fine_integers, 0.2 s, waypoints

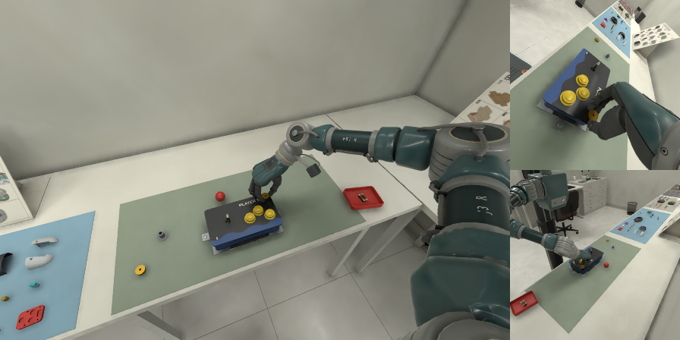R 513 -208 64, 0 0 -100, 4 100 0, 16, tips 12 31 124, 24 61 125, 6 64 125, -10 43 56, -22 42 51. Base. Head -20 46. Camera 129 -32 613, 65 -24 -72, -34 -94 0
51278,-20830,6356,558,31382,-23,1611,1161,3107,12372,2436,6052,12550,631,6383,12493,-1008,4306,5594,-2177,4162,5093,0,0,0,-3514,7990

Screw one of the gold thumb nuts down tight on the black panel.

51295,-20892,6388,668,31342,-54,1583,1161,3007,12372,2437,6152,12550,631,6483,12493,-1023,4335,5577,-2133,4148,5128,-10,5,-1,-3520,7989
